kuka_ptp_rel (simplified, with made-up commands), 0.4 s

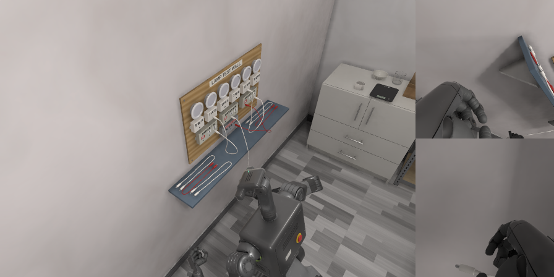R joints 1 58 -31 114 -38 -49 34, 446 -399 544, 46 -68 -57, 85 53 4, 15, tips 17 26 107, 17 68 108, 6 43 74, -10 40 66, -22 39 59. L joints -30 32 34 141 107 -50 42, 318 201 794, 7 -100 -6, -94 -8 33, 0, tips 17 -37 106, 19 -57 108, 6 -43 74, -10 -40 66, -22 -39 59. Torso joints 116. Base. Camera -164 656 2149, 49 -55 -68, -78 -63 -5

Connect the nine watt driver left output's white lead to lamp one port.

R: PTP_REL {A1 2.53, A2 -3.14, A3 -0.82, A4 -8.87, A5 -5.78, A6 5.02, A7 0.83}
R: GRIP(15.1)
